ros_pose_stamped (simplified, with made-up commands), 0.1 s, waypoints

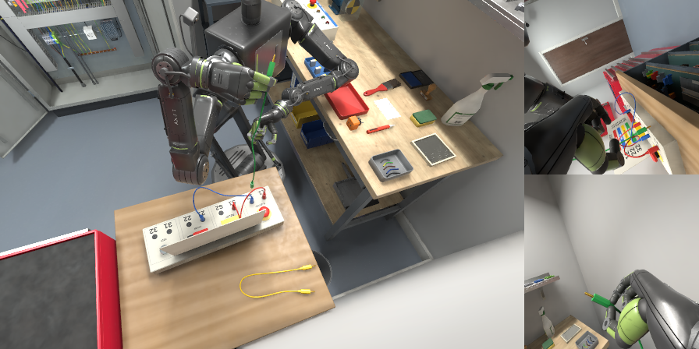R 306 -296 493, 47 78 -42, 87 -31 39, 0, tips 18 37 106, 19 55 108, 7 45 63, -10 42 56, -22 42 51. L 248 -232 127, 53 -79 -31, 83 55 2, 15, tips 18 -25 106, 17 -68 108, 6 -43 74, -10 -40 66, -22 -40 59. Base. Camera 556 -703 894, -27 42 -87, 81 59 4
right_pose: {position: {x: 0.3057, y: -0.2960, z: 0.4933}, orientation: {x: -0.623, y: -0.567, z: -0.516, w: 0.154}}
right_gripper: {position: 0.0000}
right_thumb: {thumb_x: 0.0176, thumb_y: 0.0369, thumb_z: 0.1059}
right_index: {index_x: 0.0187, index_y: 0.0553, index_z: 0.1078}
right_middle: {middle_x: 0.0067, middle_y: 0.0452, middle_z: 0.0630}
right_ring: {ring_x: -0.0097, ring_y: 0.0420, ring_z: 0.0561}
right_little: {little_x: -0.0218, little_y: 0.0417, little_z: 0.0506}
left_pose: {position: {x: 0.2481, y: -0.2317, z: 0.1274}, orientation: {x: 0.387, y: 0.710, z: -0.272, w: 0.521}}
left_gripper: {position: 0.0151}
left_thumb: {thumb_x: 0.0175, thumb_y: -0.0254, thumb_z: 0.1062}
left_index: {index_x: 0.0171, index_y: -0.0677, index_z: 0.1078}
left_middle: {middle_x: 0.0065, middle_y: -0.0433, middle_z: 0.0743}
left_ring: {ring_x: -0.0103, ring_y: -0.0402, ring_z: 0.0661}
left_little: {little_x: -0.0218, little_y: -0.0396, little_z: 0.0593}
base: {forward: 0.0000, left: 0.0000, turn_left: 0.000}

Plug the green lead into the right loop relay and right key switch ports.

right_pose: {position: {x: 0.3123, y: -0.3001, z: 0.4936}, orientation: {x: -0.623, y: -0.567, z: -0.516, w: 0.154}}
right_thumb: {thumb_x: 0.0186, thumb_y: 0.0406, thumb_z: 0.1041}
right_index: {index_x: 0.0193, index_y: 0.0505, index_z: 0.1056}
right_middle: {middle_x: 0.0068, middle_y: 0.0445, middle_z: 0.0626}
right_ring: {ring_x: -0.0098, ring_y: 0.0414, ring_z: 0.0568}
right_little: {little_x: -0.0215, little_y: 0.0418, little_z: 0.0505}
left_pose: {position: {x: 0.2482, y: -0.2317, z: 0.1276}, orientation: {x: 0.383, y: 0.712, z: -0.269, w: 0.523}}
left_thumb: {thumb_x: 0.0175, thumb_y: -0.0254, thumb_z: 0.1060}
left_index: {index_x: 0.0170, index_y: -0.0681, index_z: 0.1075}
left_middle: {middle_x: 0.0065, middle_y: -0.0433, middle_z: 0.0745}
left_ring: {ring_x: -0.0103, ring_y: -0.0404, ring_z: 0.0655}
left_little: {little_x: -0.0216, little_y: -0.0396, little_z: 0.0593}
base: {forward: -0.0004, left: 0.0004, turn_left: -0.001}
